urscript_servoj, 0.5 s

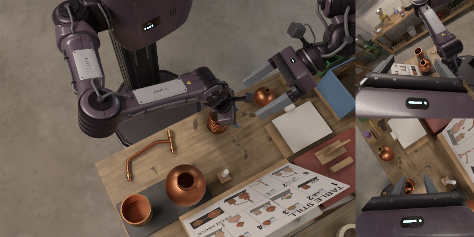R joints 100 18 -109 106 -49 -8 120, 460 76 962, 23 38 -90, 83 -55 -2, 48. L joints 113 33 -81 73 -66 56 27, 537 4 1330, -13 -84 -53, -78 42 -47, 110. Torso joints 760. Base. Camera 721 -323 2022, -32 21 -93, 56 83 -1
servoj([1.7491, 0.3186, -1.9071, 1.8528, -0.8522, -0.1405, 2.0981]) # right
rq_move(144) # right
servoj([1.9712, 0.5761, -1.4204, 1.2784, -1.1570, 0.9763, 0.4798]) # left
rq_move(0) # left
set_torso([0.760])
set_base([0.000, 0.000, 0.0000])

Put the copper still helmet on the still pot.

servoj([1.6281, 0.0177, -1.9161, 1.6549, -0.7473, -0.2285, 2.0350]) # right
servoj([1.9708, 0.5765, -1.4195, 1.2790, -1.1570, 0.9759, 0.4802]) # left
set_base([0.000, 0.000, -0.0001])
